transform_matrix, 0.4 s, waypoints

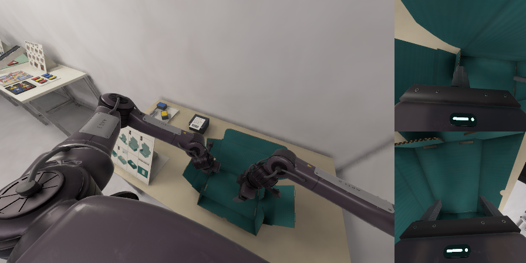R 390 -52 109, 1 19 -98, -100 0 -1, 94. L 450 101 93, 41 -14 -90, 0 -99 15, 0. Base. Head 26 49. Camera 123 34 747, 59 29 -75, 43 -90 0
right matrix: 0.002 -1.000 0.005 0.390 -0.981 -0.001 0.193 -0.052 -0.193 -0.006 -0.981 0.109; gripper: 0.094
left matrix: 0.912 -0.002 0.410 0.450 0.059 -0.989 -0.137 0.101 0.405 0.149 -0.902 0.093; gripper: 0.000
base: 0.000 0.000 0.000
head: 0.449 0.849

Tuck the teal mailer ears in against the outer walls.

right matrix: 0.002 -1.000 0.005 0.353 -1.000 -0.002 0.001 -0.137 -0.001 -0.005 -1.000 0.139
left matrix: 0.914 0.001 0.406 0.453 0.059 -0.990 -0.131 0.102 0.401 0.143 -0.905 0.087
